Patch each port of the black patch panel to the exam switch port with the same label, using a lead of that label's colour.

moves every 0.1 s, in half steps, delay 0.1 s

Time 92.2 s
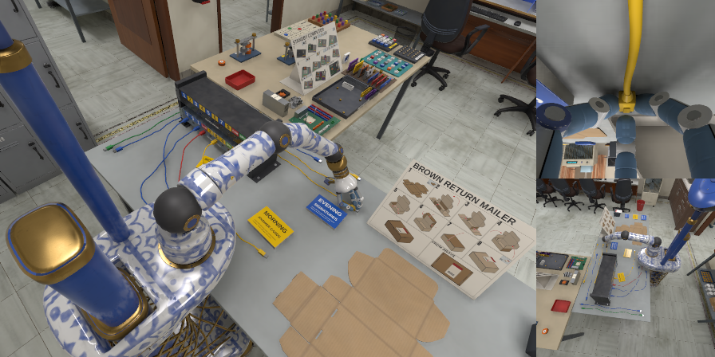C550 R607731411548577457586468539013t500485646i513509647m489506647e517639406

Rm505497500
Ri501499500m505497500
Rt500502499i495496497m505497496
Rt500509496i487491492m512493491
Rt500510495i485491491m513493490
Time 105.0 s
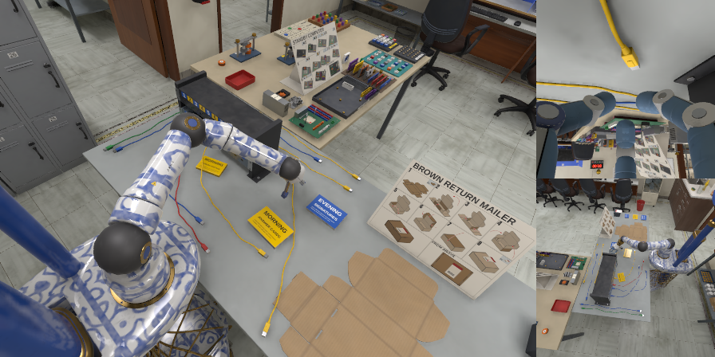C550 R546715438520577560429469563021t500481646i516510647m484509647e457632399

R510540515503460501500
R508530503502474499500
R505518497502488499500
hold
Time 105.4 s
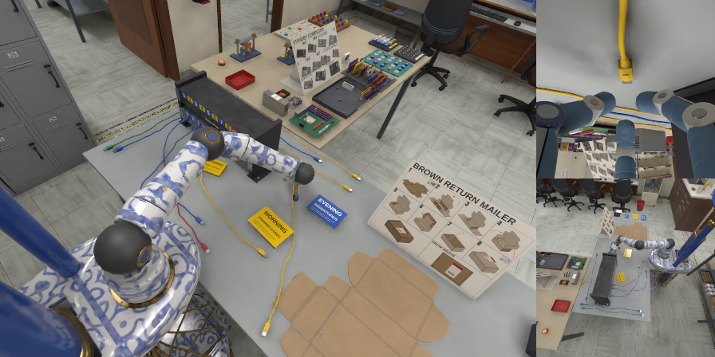C550 R547722441504577564415468543021t500481646i516510647m484509647e470640396

R502502499
R502500499500500500500
hold
hold
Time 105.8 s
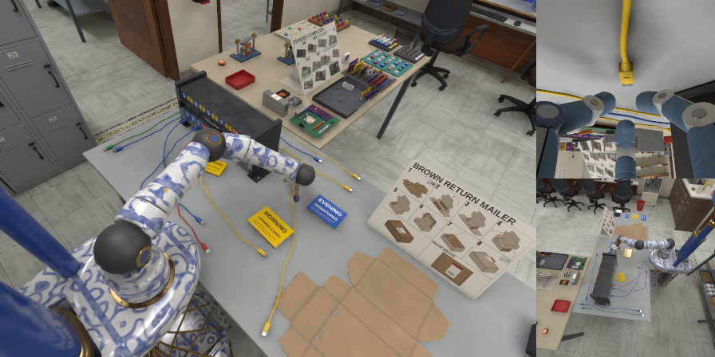C550 R547722441503577564415468542021t500481646i516510647m484509647e471641395

hold
R500508504500496500500
R499516512500494500500
R498524514500492500500
R498530514500492500500
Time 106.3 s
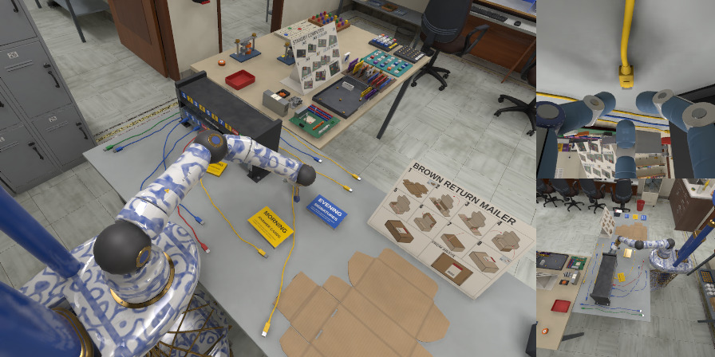C550 R547724442501577564414468540021t500481646i516510647m484509647e473642395

R500530509500494500500
R501524502
R500518500
R498510501
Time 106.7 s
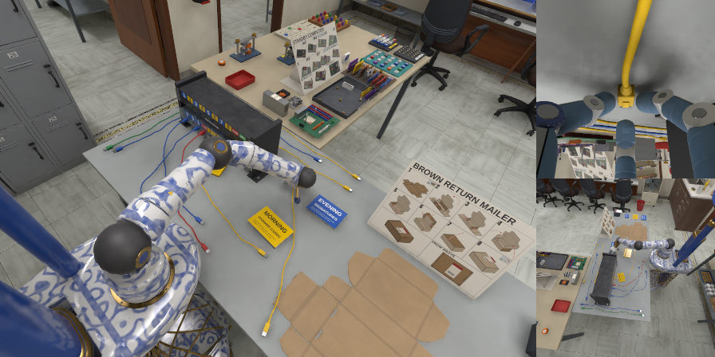C550 R547730444498577564412468536021t500481646i516510647m484509647e475647394

R498510501t500498501
Rt500500501i499498500m503498500e499510503
Rt500502502i497496500m505497500
hold
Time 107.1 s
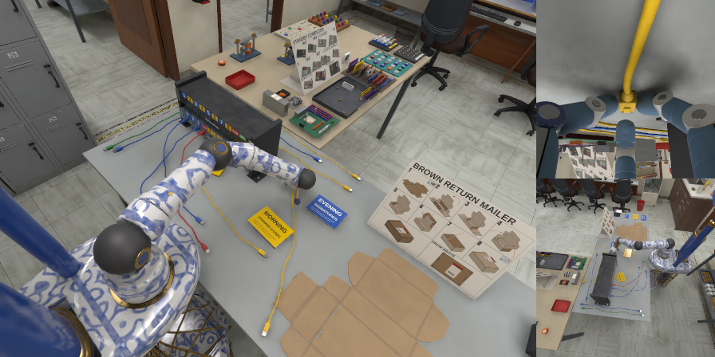C550 R547731444499577564412468536019t500484645i514510646m484509647e475648394

R496506502t500496502i502499501m505497500
Ri502499500m505497500
Rm505497500
Rm505497500
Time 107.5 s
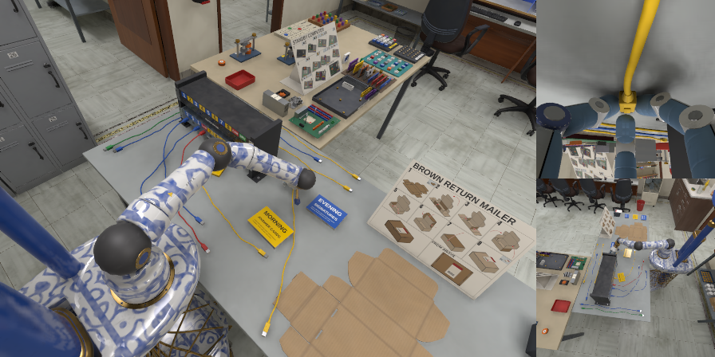C550 R547731444499577564412468536012t500486645i513510647m490506647e475648394

Rm505497499
Rt500503499i493494496m508496495
Rt500507497i489492494m511494492
R498504501t500503499i494495497m506497496
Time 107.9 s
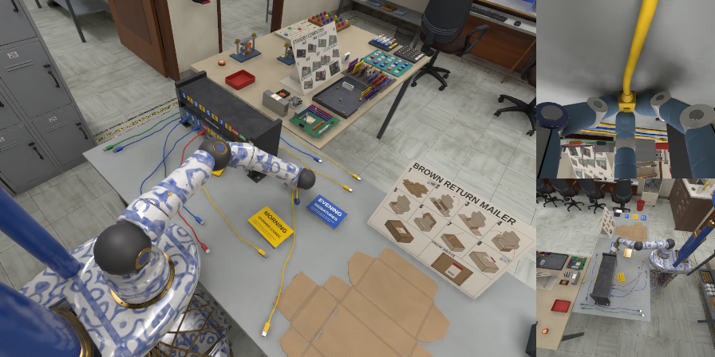C550 R547731444499577564412468536009t500486645i513509646m494504647e475648394

R498494501t500503499m504498498
R498484501t500504498i494495497
R500470500t500505498i493494496m504497498
R500464500t500506497i492493495m505497497
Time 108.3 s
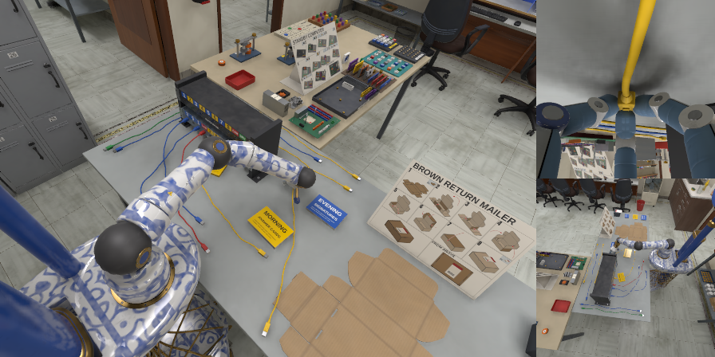C550 R547729444499577564412468536007t500486645i512509646m495503645e475647394

R500464500t500507497i491493495m506496496
R500468500t500508496i490492494m507496495
R500480500t500509496i489491494m508495495
R500492500t500510495i489491493m508495494
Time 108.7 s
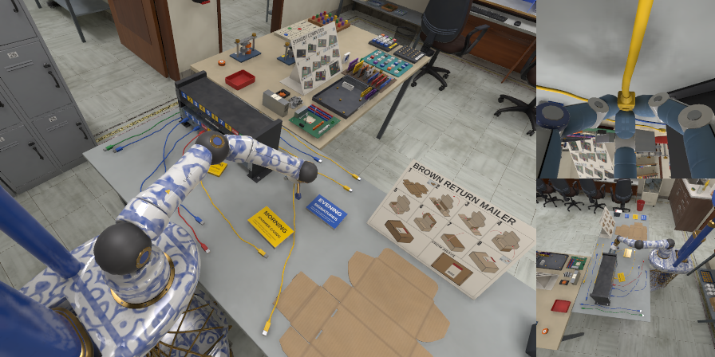C550 R547722444499577564413468536006t500486645i512508646m495502645e473642394

Ri488490492m509495494
hold
R500498500
R499486498502506499500
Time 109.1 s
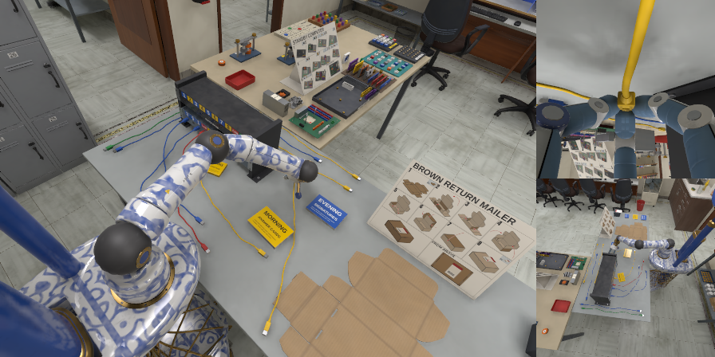C550 R547721444499577564413468536006t500486645i511508645m496502645e473642394

R496468493502512499500e474478511
R489440483502518499500e458456515
R485416470504524498500e444432513
R477398455504524498500t501511494i488489492m509494494e436416506
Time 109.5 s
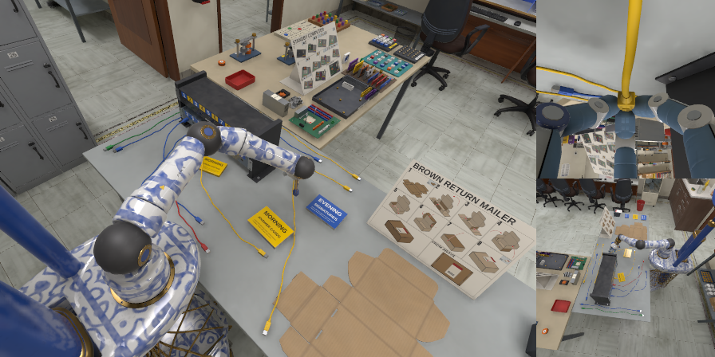C550 R546712442506576565417468545006t500486645i511508645m496502645e468636396

R473390446502520499500t501513493i486487490m511493492e437412496
R472384440503518501500t501515492i484486489m513492491e440412488
R471386438503518501500t501515492i483485488m514491490e441416481
R471384438502518499500e437416474
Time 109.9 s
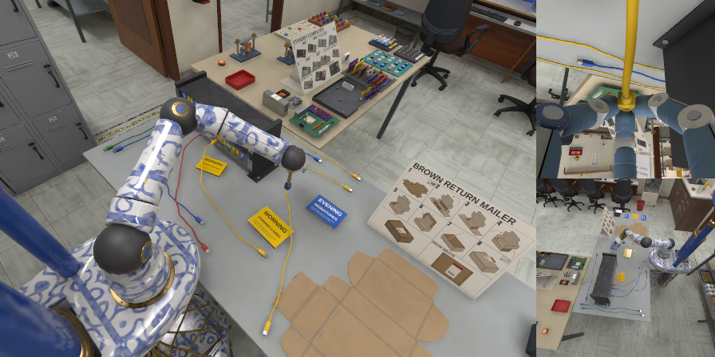C550 R540688430517574565424467557005t500486645i511508645m496502645e454618396

R469386439502518499500t501515492e435424470
R461400446502516499500e430434468
R451414456502516499500e421444468
R427446476500514500500e401464474
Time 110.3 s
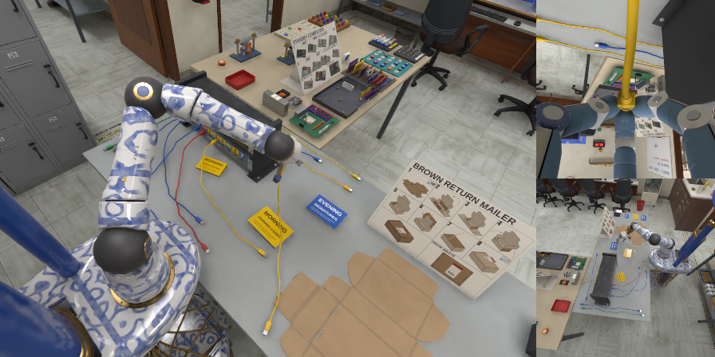C550 R533665418527572564432467566005t500486645i511508645m496502645e440601390

R404480497500514500500i484485488m512492491e383486476
R386504513500512500500e365506477
R374518521500510500500t501516491e355522470
R369526524497510499500e351534459
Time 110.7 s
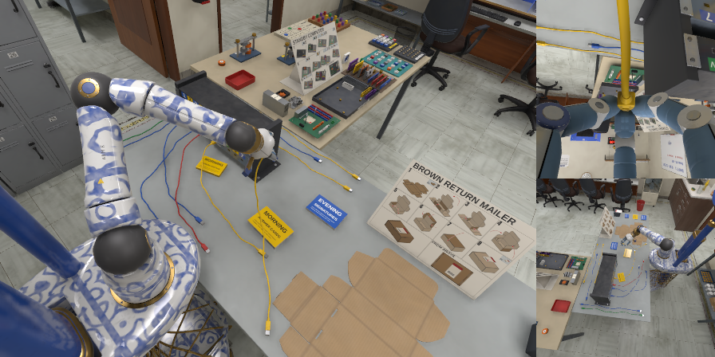C550 R511661417534571562439467572005t500486645i511508645m496501645e415597384

R372526527497510499500e358542446
R379530532500510500500e374550441
R390536540500510500500t501512494i490488492m505496497e394554442
R402546554500510500500t501512494e415558451
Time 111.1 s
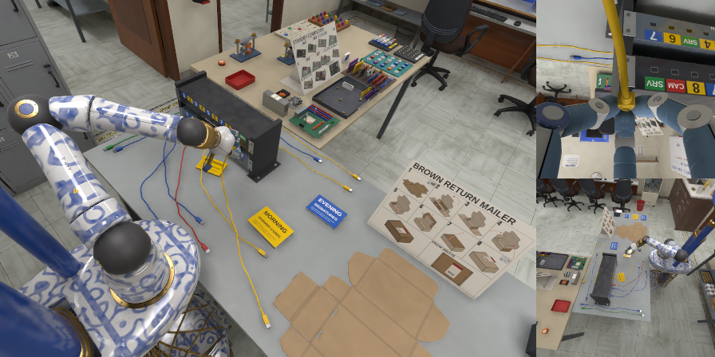C550 R485667423539571558444468577005t500486645i511508645m496501645e384606373

R409558568500510500500t501512494e435558464
R415564576500508500500t501513493i488487491m506495496e454556476
R417566580500508500500t501513493e465556484
R420566581500508500500t501514492i486485489m508494494e476552492
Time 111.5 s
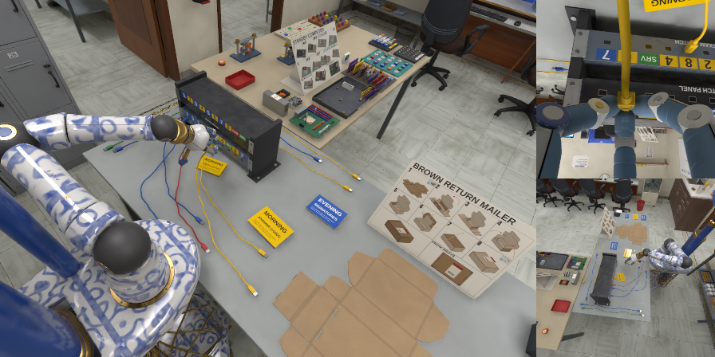C550 R465680439544571555450469581005t500486645i512508645m496502645e369619365

R421566583500508500500t501516491i484484488m510493493e482552500
R421564583503508501500t501517490i483484487m511492492e488558506
R424564579503508501500t501517491e492566511
R438564576500506500500t501516491m510493493e502574521
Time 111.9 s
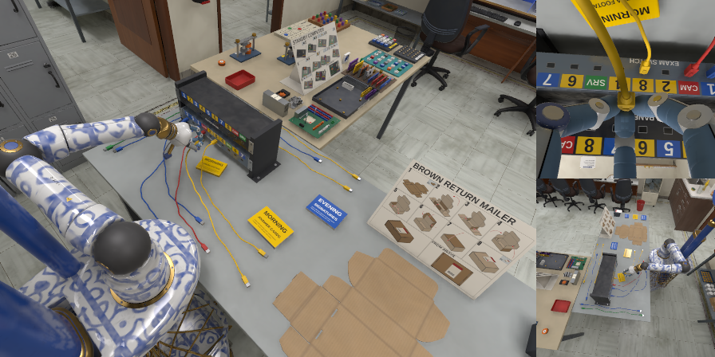C550 R448695457548570552455468584005t500487645i512508645m496501645e365632364

R458564573500504500500
R490560564
R516554554501502502500t501516491i483483487m509493493
R532542545t501516490
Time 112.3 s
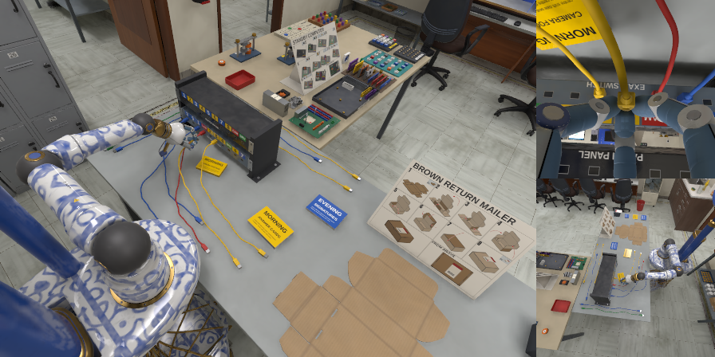C550 R441708472550570551458469585005t500487645i512508645m496501645e367647370

R534530536t501516491
R528514524t501516491
R518504513t501516491m509493494
R508498507t501513493i486485489m505495497
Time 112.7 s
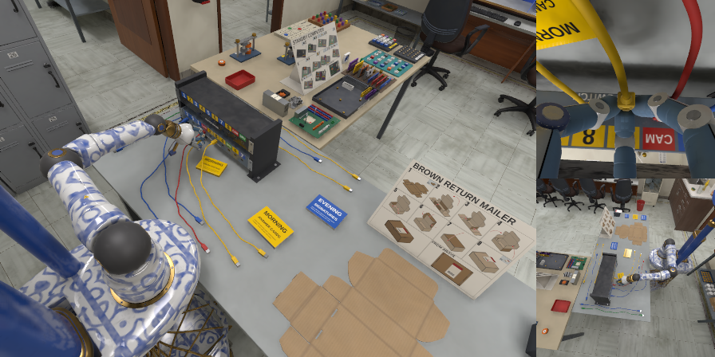C550 R447714478550570550458469585005t500487645i512507645m496501645e374652378

R504498503t501511494i489486491m502497498
Rt501511494
Rt501513493
Rt501513493
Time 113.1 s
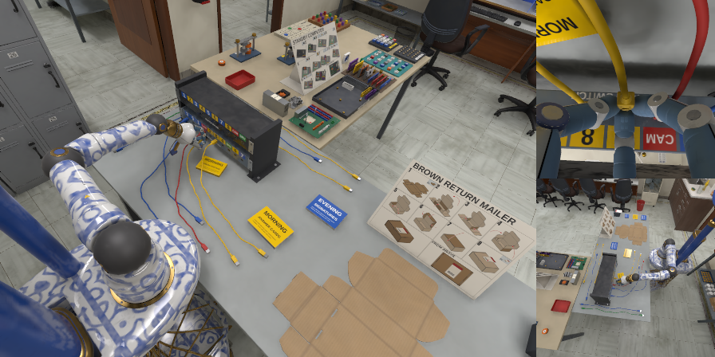C550 R448714479550570551458468585005t500486645i512507645m496501645e375652379

hold
R503498501
R504498504502500499500
R510498511504498498500
R516496514506498499500
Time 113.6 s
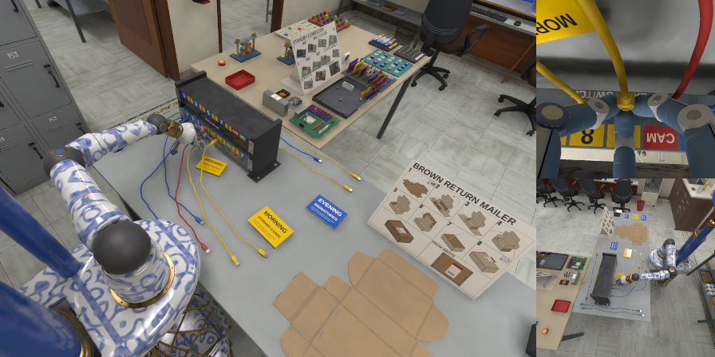C550 R448714480550570551458468585005t500486645i512507645m495501645e375652380

R516496514506500499500
R513496513
R511498512
R512500510
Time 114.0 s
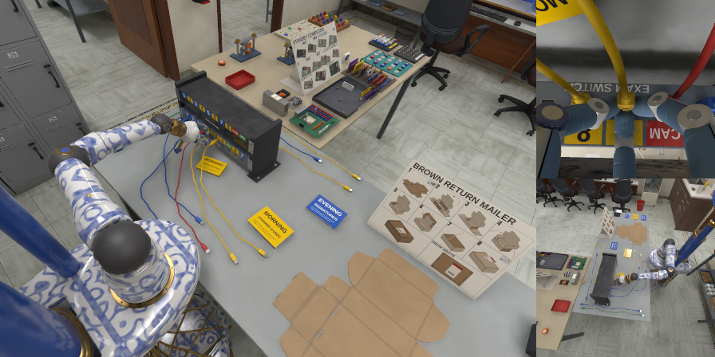C550 R452713483551568554458465584005t500486645i512507645m495501645e378653382

R509500509
R508500507t501515492i487485489m504497497
R505500506t501516491i485484488m507496496
R504500504t501518490i483483486m508495495
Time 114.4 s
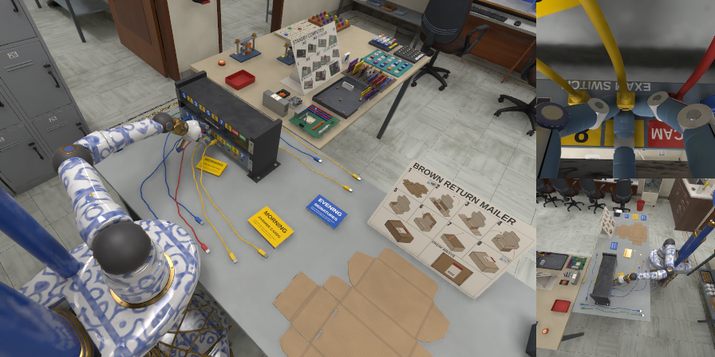C550 R453713484550568554458465584005t500486645i512507645m496501645e379653383

Rt501516491
Rt501516491
Rt501516491m507496496
R503500501t501508496i491491494m504498498
R500500500t500501500i499500500m499500500
R499502498t500499500i501500500m499500500
R498502496t500499500i501501500m498501500
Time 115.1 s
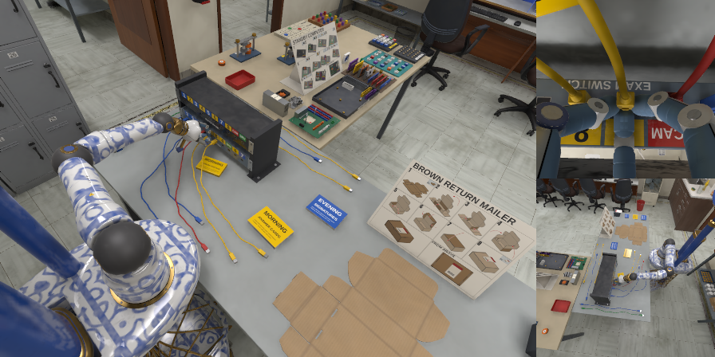C550 R453713484551568554458465584006t500485645i512507645m496501645e379653383

R494500492t500498500i502500500m498501500
R488500486
R485500483t500499499i501500499
R486502485
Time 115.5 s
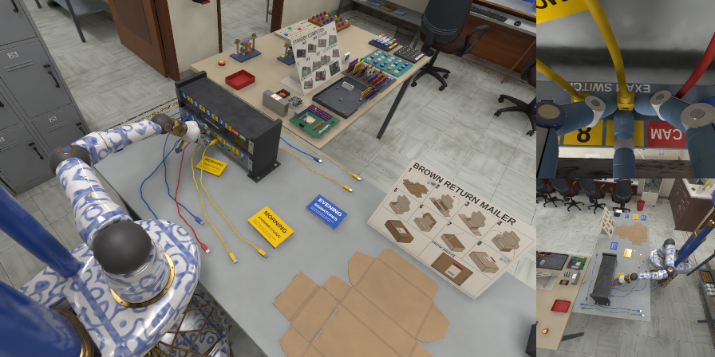C550 R452714483551567554457465584011t500483645i514508646m494502645e378653382

R490504489
R495502494t500500501i500500501m496503501
Rm493505501
Rt500501501m492505501
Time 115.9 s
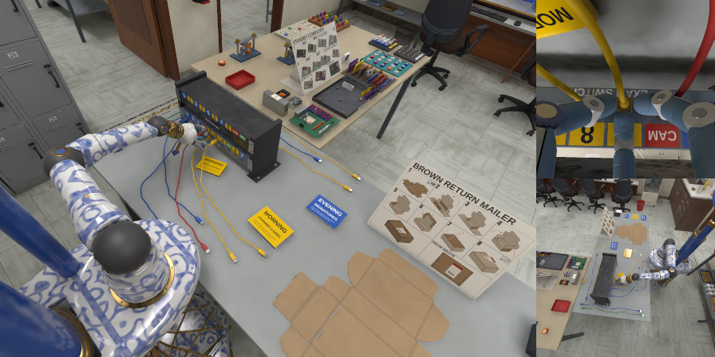C550 R449714480551567554458465584012t500483645i515509645m493503645e375652380

Rt500500501i501500501m494505501
Rt500503501i497498501m503499501
Rt500503501m504499500
Rt500504500i495498500
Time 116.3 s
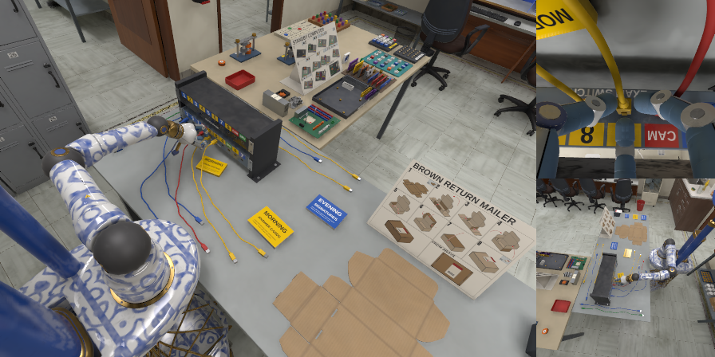C550 R449714480551568554458465584017t500483646i515508647m486508647e375652380

Rt500505500i495497499m505497499
Rt500505500i495497499m504498500
Rt500499500i495497500m504498500
Ri500499500m504498500
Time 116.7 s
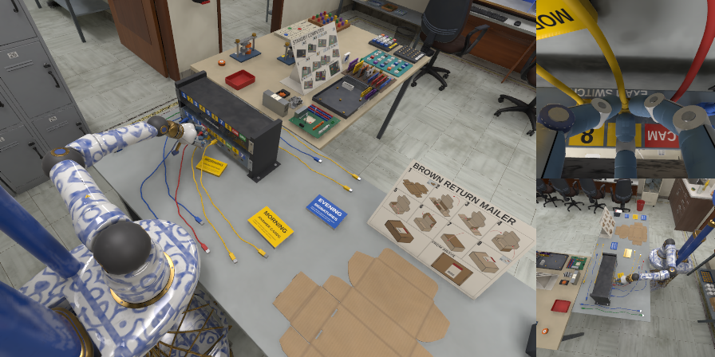C550 R449714480551568554458465584006t500488647i510506647m492505646e375652380

Rt500507497i493496496m506497497
Rt500509497m506497496
Ri492496496m506497496
R504502503
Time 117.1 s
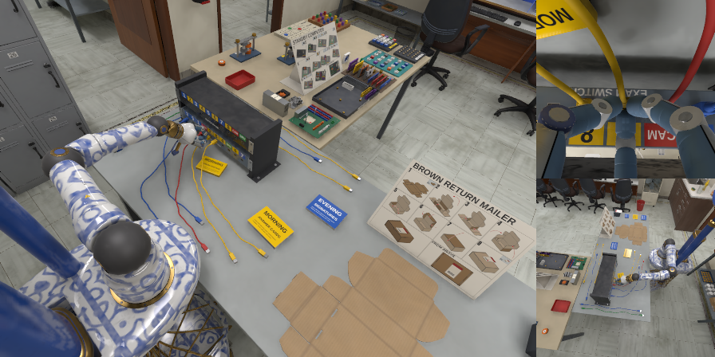C550 R449714480551567554458465584002t500489646i509505646m494503646e375652379

R506502508
R510500511
R514502515
R516502519
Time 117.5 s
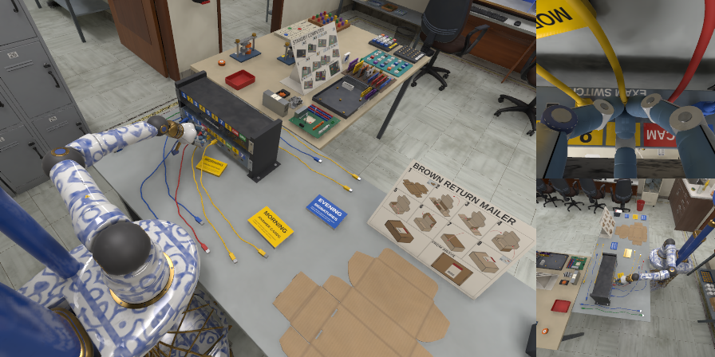C550 R449714481550568554458465584001t500489646i509504646m496502645e376652380

R517502520
R515504517
hold
R513506513
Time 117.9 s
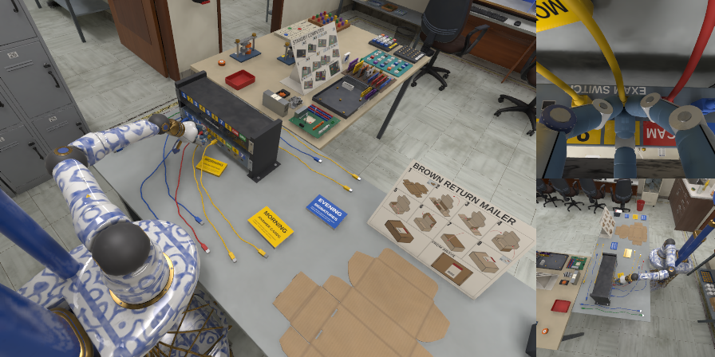C550 R450713482550568553458466584001t500488647i509503646m496502644e377652381

hold
hold
R510506511t500506498i494499497m502500499
R505504506t500500499i499502499m496503501e498510496
R497502495t500495500i505505500m490506502
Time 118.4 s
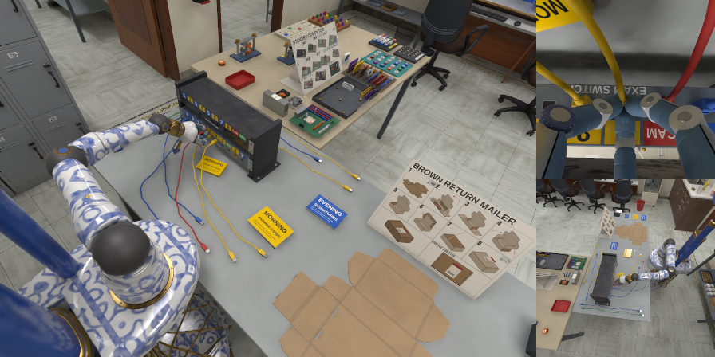C550 R450713482550568553458465584001t500488647i509503646m496502644e377652381

R485500483t500492500i508506500m488507502
R471490470500504500500t500492501i509505501m490506502
R464476460500510500500t500496500i505503501
R459464456500516500500
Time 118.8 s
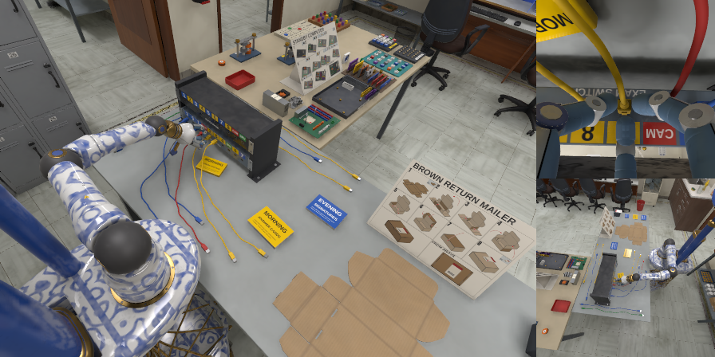C550 R447713478551568553459465584018t500482647i515508646m486508646e373653377

R462458452498520501500
R480458447498526501500
R506466441499530503500
R538480434499534503500
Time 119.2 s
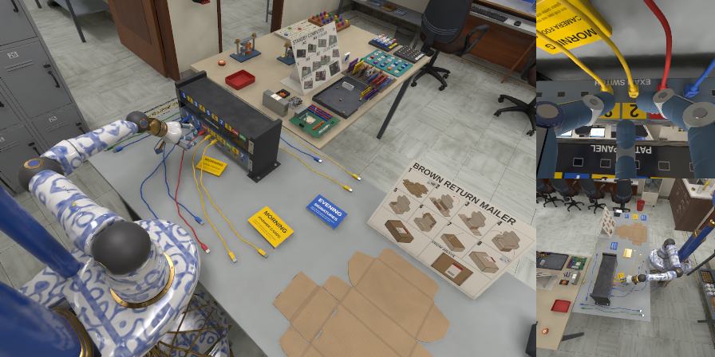C550 R440705468557568545471465589022t500481646i517510647m484510647e365652368

R566494426497536504500
R586502423497538504500
R594504421499538503500
R600506418498538501500
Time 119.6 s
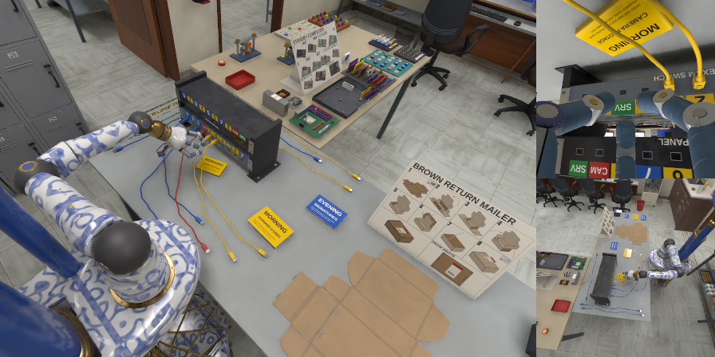C550 R452702452565570529496465594022t500481646i517510647m484510647e365652367

R600506418496538502500
R599506416497540504500
R596506420500538504500
R596506420501538502500
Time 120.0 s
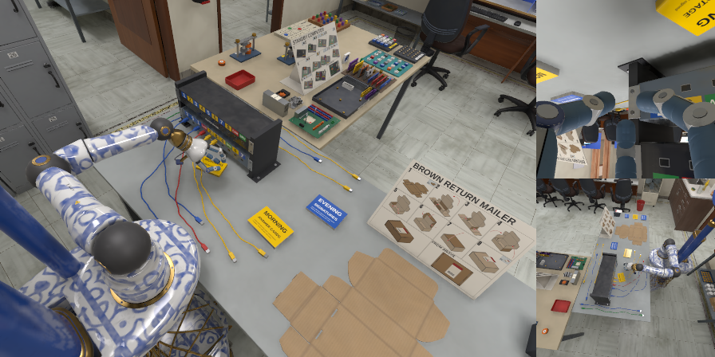C550 R473704433569572509523466591022t500481646i517510647m484510647e370653373

R596506420499538503500
R597504422499538503500e561510554
R600506427501538502500
R603508439501536502500
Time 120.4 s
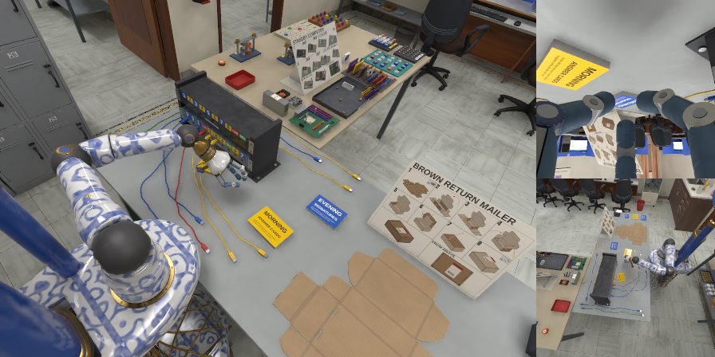C550 R494705415567574490549467581022t500481646i517510647m484510647e380653384

R611510448502536504500
R616510464502536504500
R620512471501536502500
R613512476503534501500
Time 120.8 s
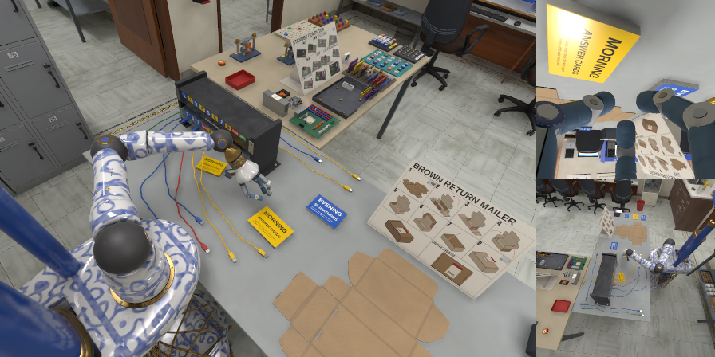C550 R518707404560576473570468564022t500481646i517510647m484510647e403654397

R596510481503528501500
R567506486502518499500e579524509
R539504494502510499500e547536501
R517502498e521528498
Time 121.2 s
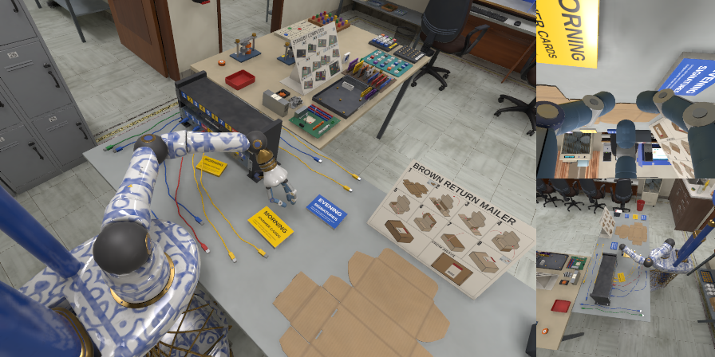C550 R538710399552577462582468547022t500481646i517510647m484510647e427658403

hold
hold
R498500501500500500500
hold
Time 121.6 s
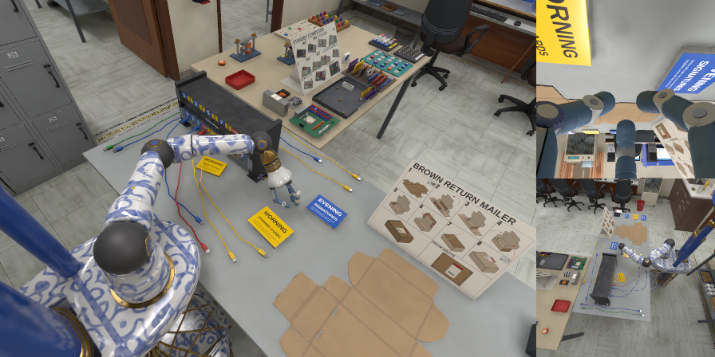C550 R541710399551577461583468545022t500481646i517510647m484510647e430662403

hold
B504499500
B510496500
B517494500
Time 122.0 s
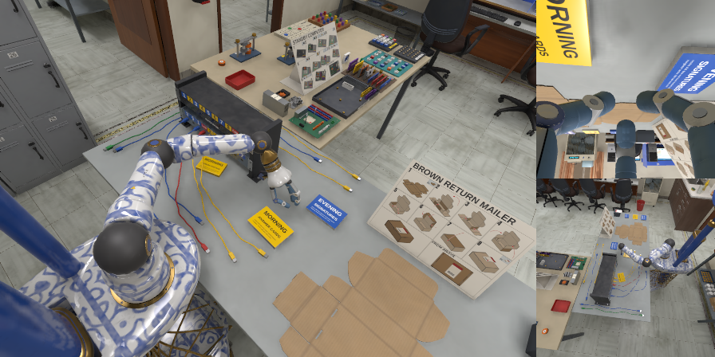C550 R541710399551577461583468545022t500481646i517510647m484510647e430662403

R502500499 B524491501
B529489501
B534488501
B538487500
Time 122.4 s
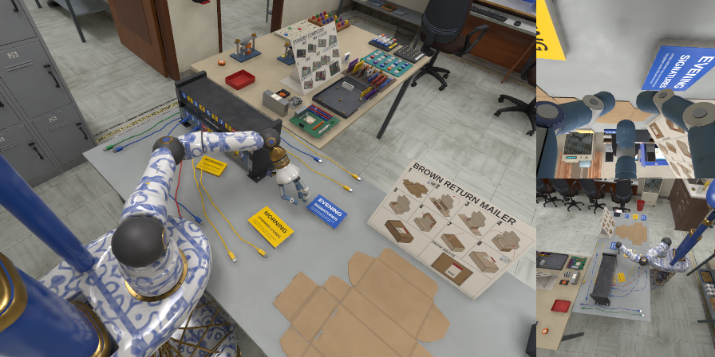C550 R550710404551577461583468546022t500481646i517510647m484510647e439662408

B541485500
B542484501
B541485501
B540486501
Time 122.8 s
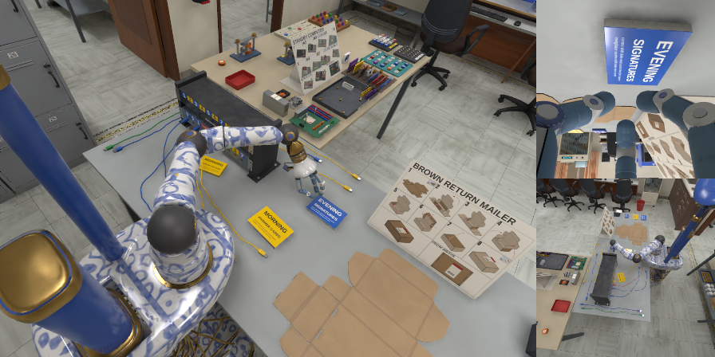C550 R566710412551577461583468546022t500481646i517510647m484510647e455662416

B537487501
B533488501
B527490500
B522492500
